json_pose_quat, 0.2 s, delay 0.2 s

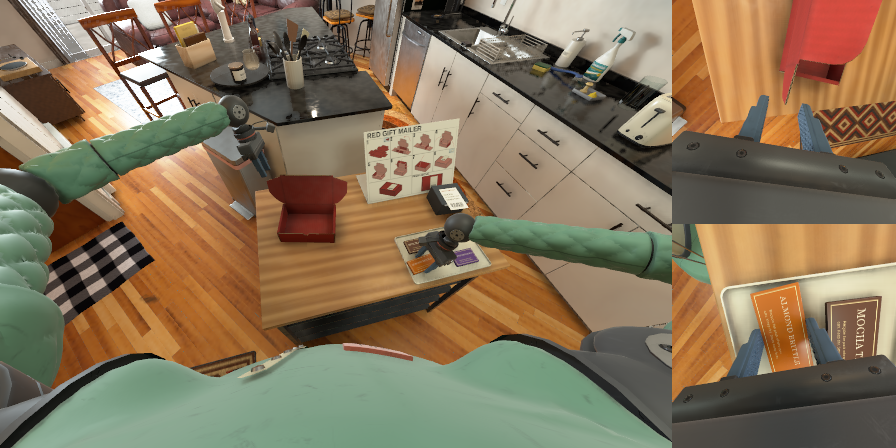R 479 -343 20, -8 25 -97, 96 29 0, 53. L 781 227 218, -20 -23 -95, -98 7 19, 38. Base. Head -3 54. Camera 135 -5 777, 58 -3 -82, -5 -100 0
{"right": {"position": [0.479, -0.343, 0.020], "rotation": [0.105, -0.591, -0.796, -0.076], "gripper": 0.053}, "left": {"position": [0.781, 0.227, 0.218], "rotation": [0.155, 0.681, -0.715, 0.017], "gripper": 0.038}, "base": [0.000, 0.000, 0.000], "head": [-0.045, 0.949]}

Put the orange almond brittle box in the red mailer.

{"right": {"position": [0.486, -0.324, 0.072], "rotation": [0.102, -0.594, -0.794, -0.079], "gripper": 0.043}, "left": {"position": [0.781, 0.228, 0.218]}, "head": [-0.043, 0.946]}
